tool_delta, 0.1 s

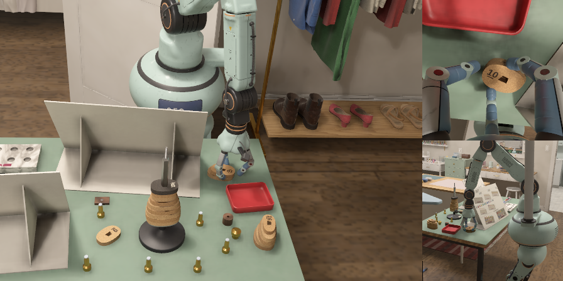R 145 965 1193, 0 100 0, -98 0 20, 49, tips 0 -30 145, 30 14 146, -31 15 146. Base. Camera 991, 5 58 81, 100 -9 0

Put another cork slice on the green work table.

R500500501500500500513t500489502i505506501m496506501
